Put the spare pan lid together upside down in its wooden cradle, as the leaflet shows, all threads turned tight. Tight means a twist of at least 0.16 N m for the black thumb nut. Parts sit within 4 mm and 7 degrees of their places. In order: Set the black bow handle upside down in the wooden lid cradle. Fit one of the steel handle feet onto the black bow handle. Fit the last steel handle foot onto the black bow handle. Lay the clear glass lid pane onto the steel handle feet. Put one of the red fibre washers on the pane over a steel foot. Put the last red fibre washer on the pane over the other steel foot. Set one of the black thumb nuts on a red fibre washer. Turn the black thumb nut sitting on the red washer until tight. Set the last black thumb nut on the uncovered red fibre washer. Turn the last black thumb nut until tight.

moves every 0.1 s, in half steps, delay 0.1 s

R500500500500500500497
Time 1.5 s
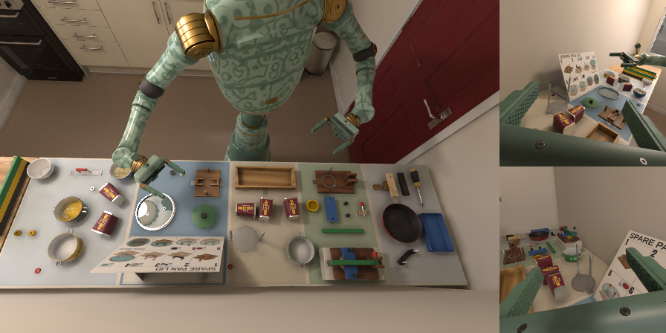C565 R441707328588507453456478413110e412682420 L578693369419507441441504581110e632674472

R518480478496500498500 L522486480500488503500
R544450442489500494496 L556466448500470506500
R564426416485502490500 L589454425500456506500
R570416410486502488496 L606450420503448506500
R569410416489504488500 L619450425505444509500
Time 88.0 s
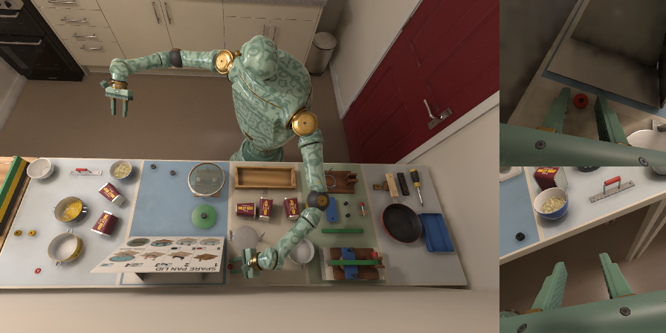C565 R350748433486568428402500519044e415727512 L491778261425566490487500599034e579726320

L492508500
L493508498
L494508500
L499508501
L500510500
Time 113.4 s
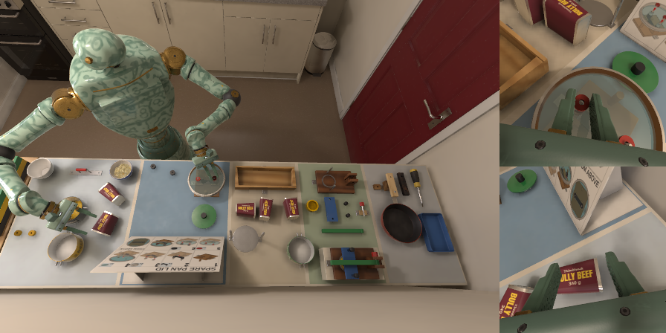C565 R350751300567572481473500404060e263717362 L469764357538566435414500450019e488734454

L499510501
L499512501
L500512500
hold
hold
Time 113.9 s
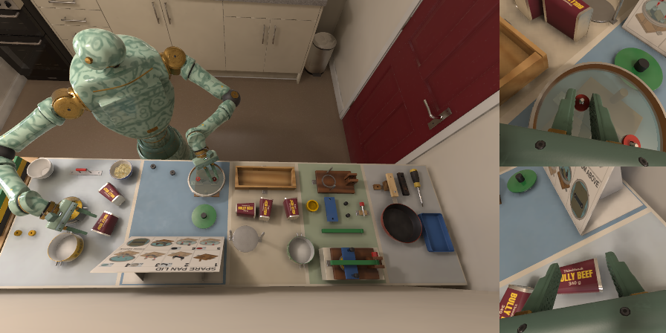C565 R350751300567572481473500404060e263717362 L469767357538566435414500450019e488735454

L499502501
hold
L499502501500500500514
hold
L500500500
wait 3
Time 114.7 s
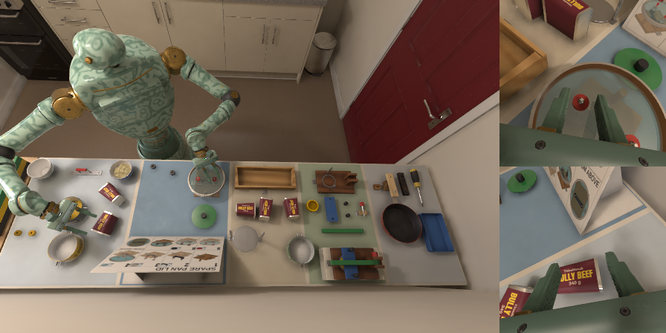C565 R350751300567572481473500404060e263717362 L469767357538565435414500450033e488735454

L495482510500502500500
L486468524500504500500
L467468547503510500500
L447480569503514500500
L438490566503514500500
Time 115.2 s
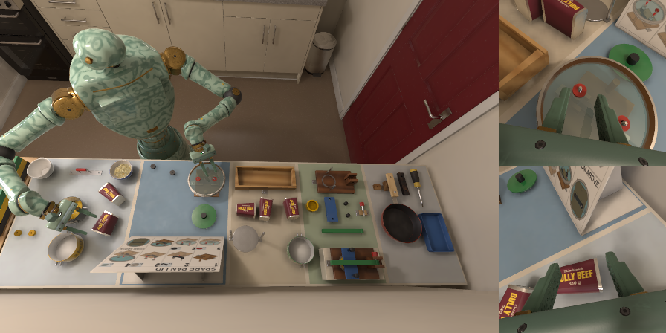C565 R350751300567572481473500404060e263717362 L464762364535566433411500454033e489733457

L437496553504514502514
L452498531503510500500
L464500517501506501500
L453502517501508501500
L436502522503512500500
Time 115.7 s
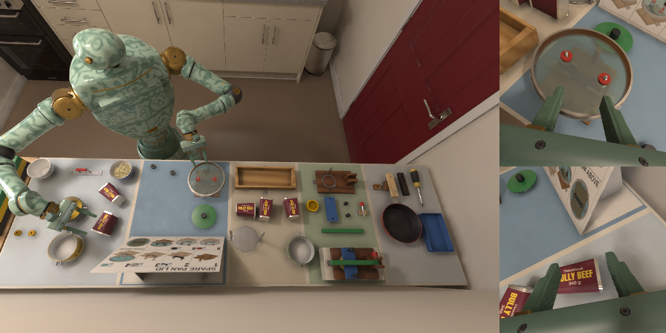C565 R350751300567572481473500404060e263717362 L451761374528567431407500463047e490734460

L430500519503512500500
L436500513503510500500
L452500507501508501500
L462504500501506501500
L449518493501510501500
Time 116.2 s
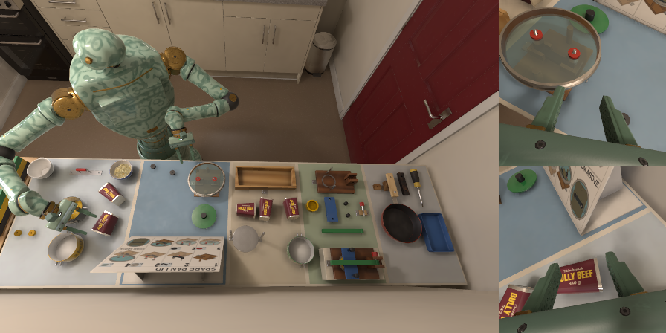C565 R350751300567572481473500404060e263717362 L436761378521569430404500471047e486738453

L431534485503514500500
L420550479503516500500
L424558475503516500500
L443550480501514501500
L461536485501510501500
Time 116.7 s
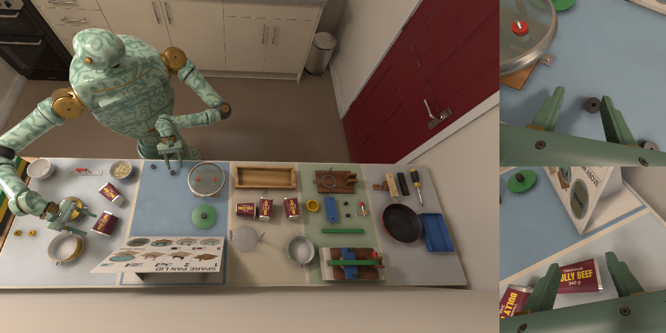C565 R350751300567572481472500404060e263717362 L418772372513570430401501483047e476745443

L479518492
L493506498
hold
hold
hold
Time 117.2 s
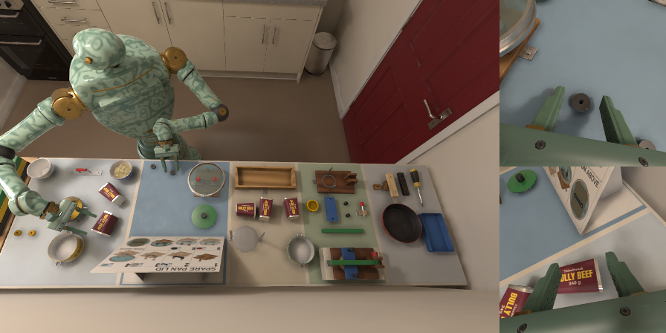C565 R350751300567572481473500404060e263717362 L414776371510571430401500486047e473747441

hold
L500508494500500500490
L500518492
L500524494
L500522497
hold
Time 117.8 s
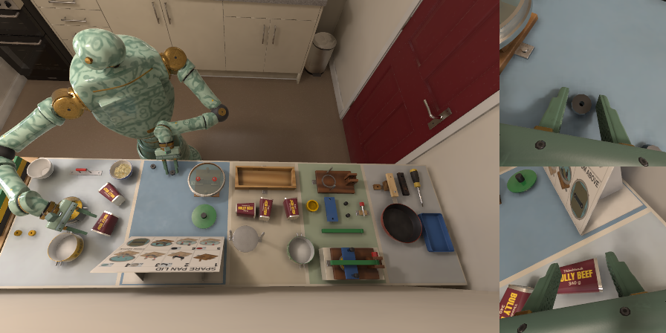C565 R350751300567572481473500404060e263717362 L414780369510571430401500486037e473748442

hold
L499500501
L499500501500500500482
hold
hold
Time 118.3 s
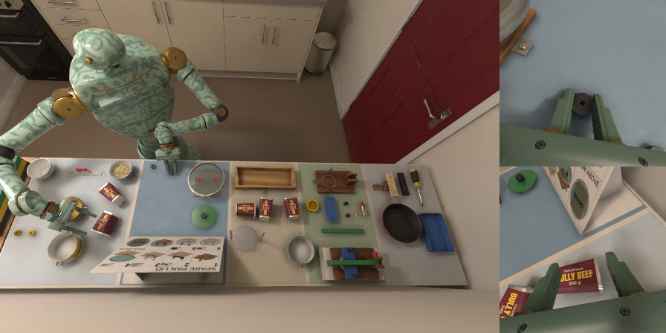C565 R350751300567572481473500404060e263717362 L414781369510571430401500486024e472748442

hold
L501498501500500500495
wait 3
L503480500
L509458497
L526438495500496500500
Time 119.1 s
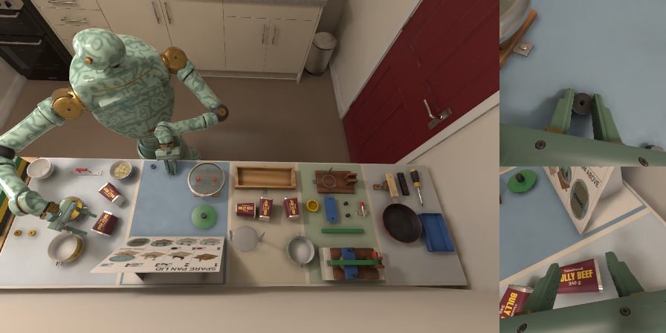C565 R350751300567572481473500404060e263717362 L415780369510571430401500486024e473748442

L543426493499492501500
L554428491500492500500
L561438489500492500500
L551458490500494500500
L540478493500496500500
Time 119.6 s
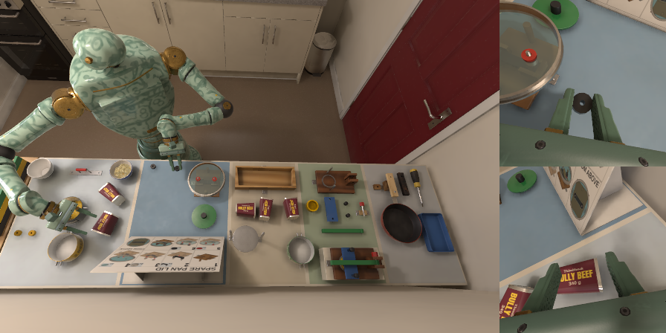C565 R350751300567572481473500404060e263717362 L426763367513571431402500481024e480738442

L534490493500496500500
L537494493500496500500
L556500489499494499500
L571504488500494500500
L564508489499494501500
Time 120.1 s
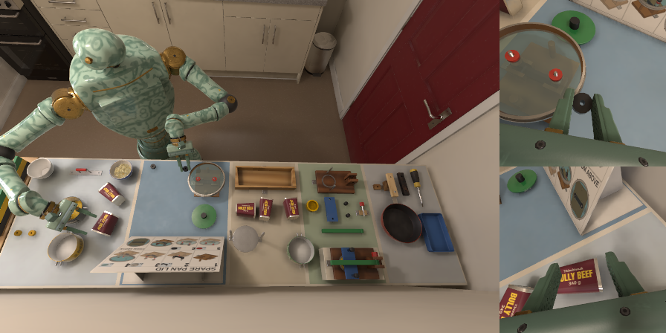C565 R350751300567572481473500404060e263717362 L437760365516571431403500477024e485734447

L546508493
L521506496
hold
hold
hold
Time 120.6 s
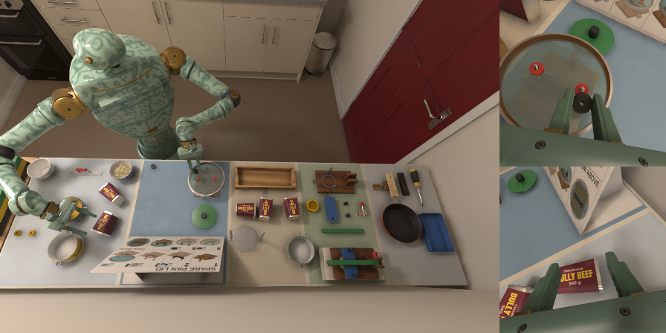C565 R350751300567572481473500404060e263717362 L448761363518570431403500474024e488733453

L500500497
L502500493
L503500492
L502500490
L502500490
L503500489
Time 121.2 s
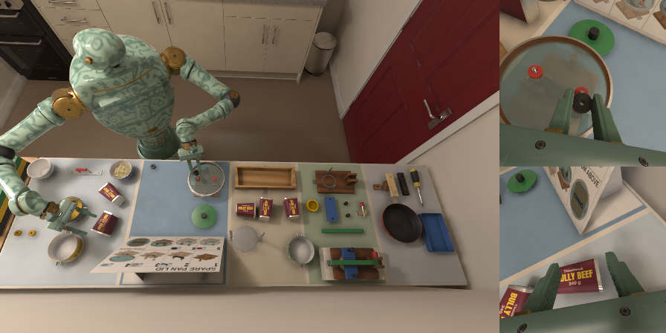C565 R350751300567572481473500404060e263717362 L448762361518570431403500474024e487733452

L503500489
L502500490
L502500490
L502500490
L503502492
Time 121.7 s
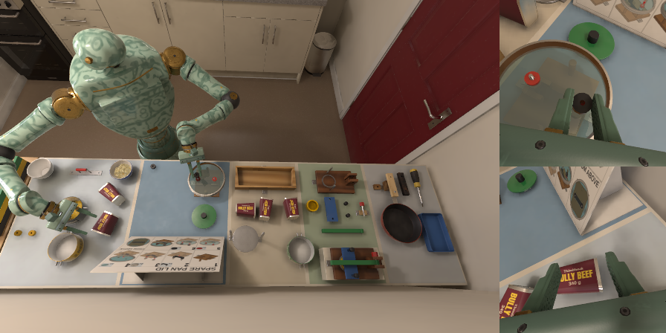C565 R350751300567572481473500404060e263717362 L449762359518571431403500474024e487733450

L503504494
L501506499
L500508500
L500510500
L500510500
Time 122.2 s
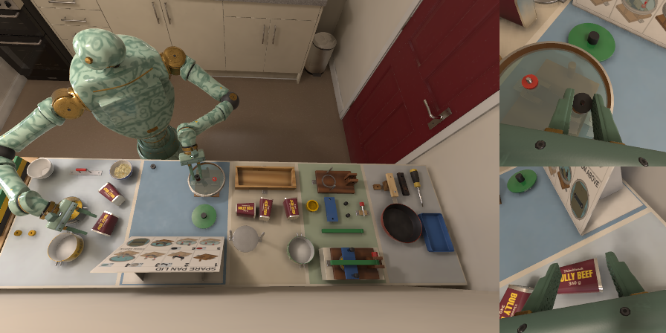C565 R350751300567572481473500404060e263717362 L449764357518570431403500474024e486734449

hold
hold
hold
L499500501500500500515
L500500500503500500500
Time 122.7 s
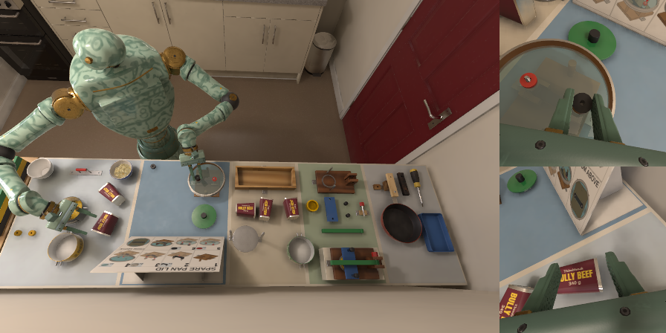C565 R350751300567572481473500404060e263717362 L449765357518570431403500474024e486735450

L500502500514498503500
L501502501527496508500
L497502503534494510500
L498500504535490511500
L498500504535484511500
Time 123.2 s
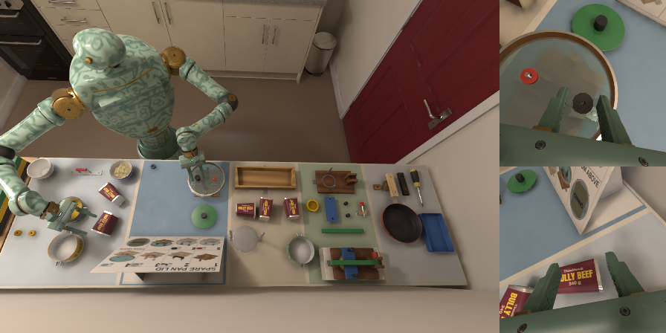C565 R350751300567572481473500404060e263717362 L450766357516581444404500472039e485731444

L498502504534476512500
L498502504532466514500
L498502504532456517500
L498500504530444521500
L498500504528432524500
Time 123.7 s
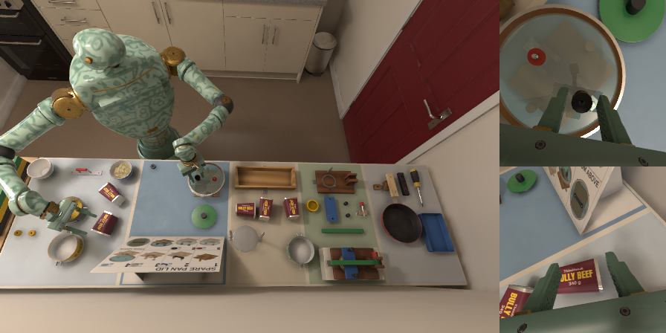C565 R350751300567572481472500404060e263717362 L449767357515596475415500448039e480722432

L498498504525416526500
L498500504520404528500
L497498503509394519500
L499498501501392507500
L499498501500392500500
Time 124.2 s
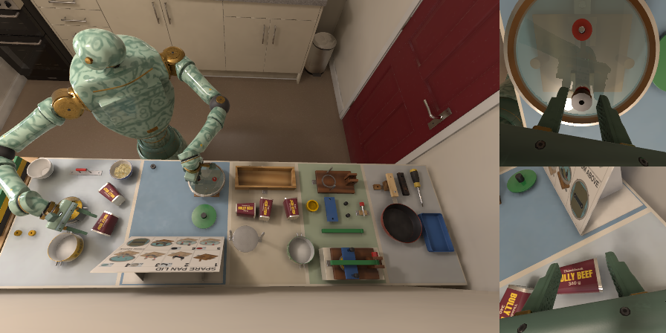C565 R350751300567572481473500404060e263717362 L449767358500600500487500401039e475714426

L499498501500390500500
L500498500500390500500
L501500501501390501500
L500500503500390500500
L499498501500392500500
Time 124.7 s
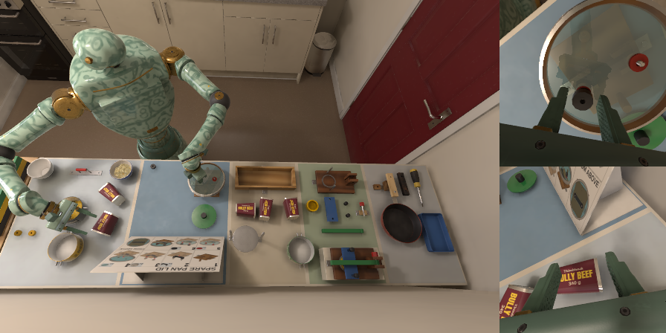C565 R350751300567572481473500404060e263717362 L449767358500600500577500436039e476707426

L499498501500392500500
L500498500501390501500
L500500500501390501500
L500500500500390500500
L501498501501390499500
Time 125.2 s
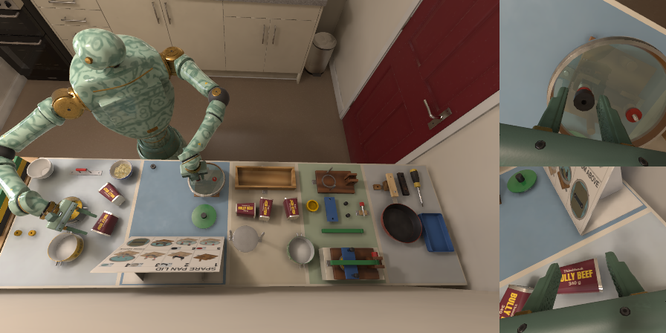C565 R350751300567572481473500404060e263717362 L449767358500600500596500530039e475701425

L500498503500390500500
L499498501500392500500
L499498501500392500500
L500498500500392500500e487466495
L499498501500398500500
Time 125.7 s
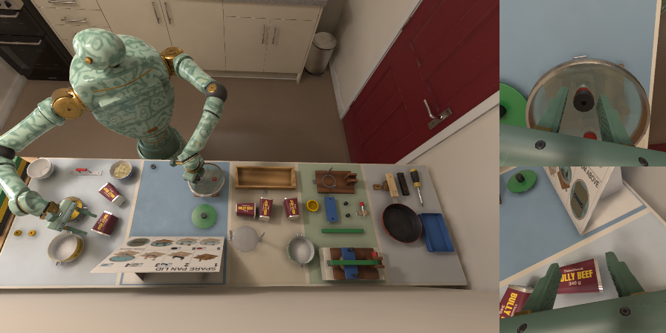C565 R350751300567572481473500404060e263717362 L449767358500600500527500596039e473693424

L500498500500434500500
hold
hold
hold
L501500504500516500481
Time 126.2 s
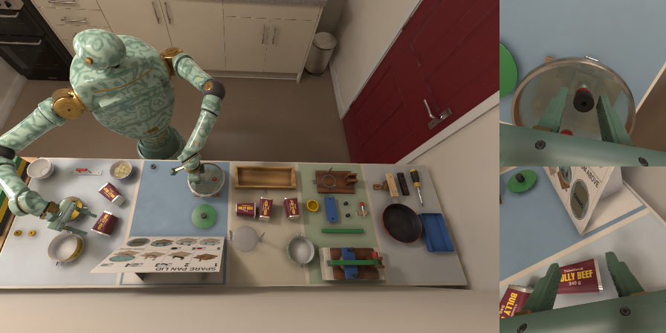C565 R350751300567572481473500404060e263717362 L449767358500600500488500599039e471689423

L504500507500536500500
L504500504500568500500
L503500503500594500500
L501500501500608500500
L501500501500612500494
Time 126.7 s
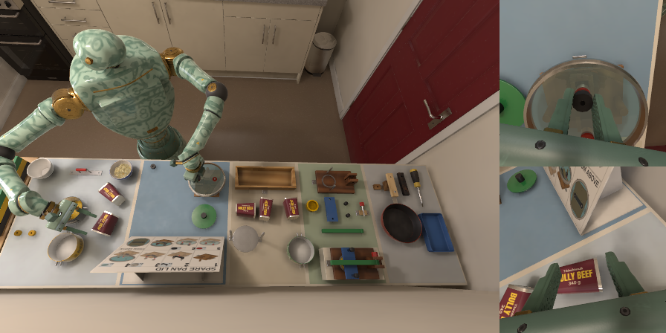C565 R350751300567572481473500404060e263717362 L449767359500600500542500591025e474693425

L501500501500612500500
L501500501500612500500
L501500501500612500500
L500500500500612500500e501522501
L499500501500612500500
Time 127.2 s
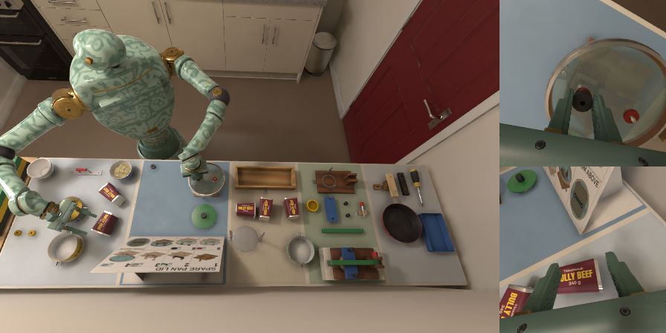C565 R350751300567572481473500404060e263717362 L450767359500600500599500511025e476701426

L499500501500612500500
L499500501500612500500
L499500501500612500500
L499500501500612500500
L499500501500610500500
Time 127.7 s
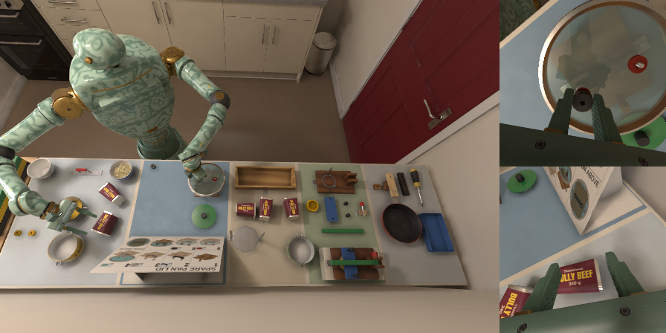C565 R350751300567572481473500404060e263717362 L450767359501600500561500421025e476708426

L499500501500612500500
L499500501500612500500
L499500501500612500500
L499500501501612501500
L497500503501612501500
